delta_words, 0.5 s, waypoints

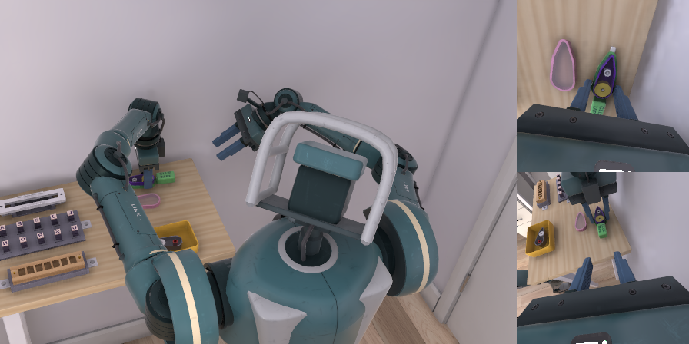R 15 1167 1280, -75 64 -19, -25 0 97, 40. L -163 1240 1237, 0 100 1, -26 0 97, 41. Base. Camera 1260, 7 69 72, 100 -9 0

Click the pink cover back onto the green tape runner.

R right 0 tipaway 0 L up 17 near 6 cw 1 open 4 B500500500
